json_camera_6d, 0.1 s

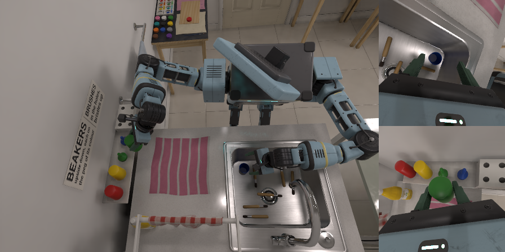R -237 66 875, -53 54 65, -26 -84 48, 50. L 296 186 1036, -39 28 88, -17 -96 23, 80. Base. Camera 1975, -11 -44 -89
{"right": {"position": [-0.237, 0.066, 0.875], "rotation": [-0.804, -0.084, -0.588, -0.264, -0.836, 0.481], "gripper": 0.050}, "left": {"position": [0.296, 0.186, 1.036], "rotation": [-0.907, 0.056, -0.417, -0.166, -0.958, 0.233], "gripper": 0.080}, "base": [0.000, 0.000, 0.000]}

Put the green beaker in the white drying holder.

{"right": {"position": [-0.273, 0.068, 0.876], "rotation": [-0.755, -0.107, -0.647, -0.277, -0.843, 0.462], "gripper": 0.047}, "left": {"position": [0.293, 0.194, 1.061], "rotation": [-0.949, -0.012, -0.314, -0.095, -0.941, 0.324], "gripper": 0.080}, "base": [0.000, 0.000, 0.000]}
